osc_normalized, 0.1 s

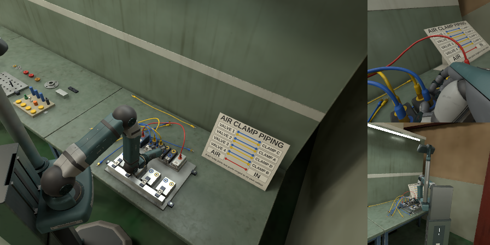R 510 311 74, 34 84 -43, 94 -28 19, 13, tips 18 27 107, 18 67 108, 6 44 74. Base. Camera 300 -563 1156, 27 66 -70, 95 -30 9

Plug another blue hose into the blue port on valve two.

[-0.010, -0.032, 0.045, 0.000, 0.002, -0.007, 0.75, 0.000, 0.000, 0.000, 0.000, 0.000, 0.000, 0.000, 0.000, 0.000, 0.000, 0.000, 0.000]
